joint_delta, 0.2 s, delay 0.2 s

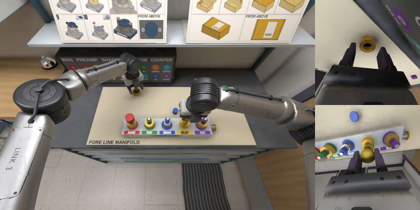R joints 81 38 -80 120 78 -96 80, 455 -127 152, 14 0 -99, 0 -100 0, 35. L joints 90 15 -109 57 101 -74 70, 668 123 58, 0 0 -100, 50 -87 0, 57. Torso joints 289. Base. Head 0 59. Camera 228 0 603, 52 0 -85, 0 -100 0

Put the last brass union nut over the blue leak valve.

R487499493497484509499465 L486495500488494508495500 B500500500 E500500
